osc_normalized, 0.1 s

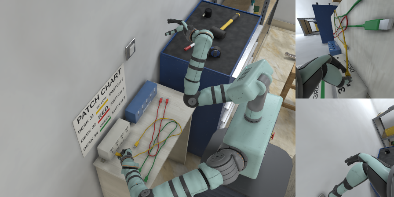R 536 -266 1363, 93 31 -21, 32 -95 3, 81, tips 13 -10 103, 18 89 104, 3 90 105. L 565 205 853, 76 0 -65, -1 100 -1, 3, tips 13 -29 104, 13 -51 105, 5 -38 53. Camera 8 892 2310, 32 -57 -76, -88 -48 -1

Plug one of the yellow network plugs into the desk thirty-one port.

[0.000, 0.000, 0.000, 0.000, 0.000, 0.000, -1.00, 0.000, 0.000, 0.000, 0.000, 0.000, 0.000, 0.000, 0.000, 0.000, 0.008, 0.002, -0.002, 0.000, 0.000, 0.000, 1.00, 0.000, 0.000, 0.000, 0.000, 0.000, 0.000, 0.000, 0.000, 0.000]
